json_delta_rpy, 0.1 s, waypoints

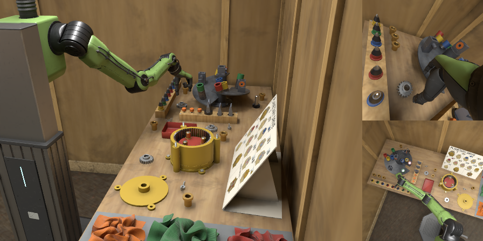R 648 -421 97, -1 -2 -100, 79 -62 0, 47, tips 15 4 125, 15 89 126, 7 43 74, -10 40 66. Base. Camera -1075 -864 782, 87 23 -44, 25 -97 -2

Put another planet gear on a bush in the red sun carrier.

{"arm": {"position": {"x": 0.9, "y": 3.6, "z": -10.2}, "rotation": {"roll": 0.9, "pitch": -0.4, "yaw": -1.1}, "thumb": {"thumb_x": 0.0, "thumb_y": -0.1, "thumb_z": 0.0}, "index": {"index_x": 0.0, "index_y": 0.3, "index_z": 0.0}, "middle": {"middle_x": 0.0, "middle_y": -0.6, "middle_z": -0.4}, "ring": {"ring_x": 0.0, "ring_y": 0.0, "ring_z": -0.9}}, "base": {"forward": -0.1, "left": 0.0, "turn_left": 0.0}}
